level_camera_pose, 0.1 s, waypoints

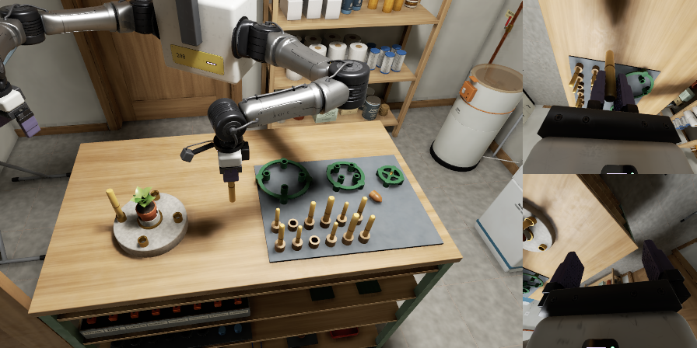R -638 601 728, 0 100 0, -92 0 40, 94. L -65 652 609, 0 100 0, -13 0 99, 17. Base. Camera 882, 2 73 68, 100 -2 0
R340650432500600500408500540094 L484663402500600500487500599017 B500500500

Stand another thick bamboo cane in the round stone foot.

L476664404501600499488501599000
